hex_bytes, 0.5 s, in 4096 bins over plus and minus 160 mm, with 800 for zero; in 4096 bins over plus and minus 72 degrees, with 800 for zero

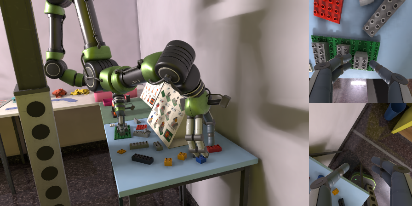R 119 259 509, 16 98 -13, -56 -1 -83, 52, tips 0 -35 145, 12 34 146, -12 34 146. L -214 444 1149, -1 100 5, 16 5 -99, 41, tips 0 30 145, 12 -29 147, -12 -29 147. Base. Camera 492, -2 26 97, 100 6 0

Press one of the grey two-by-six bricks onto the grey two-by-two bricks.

6A355565D8047C670595C8008008008008008008008008008367BA6238027FD7D554A8008F780080070A80180070A801800800800
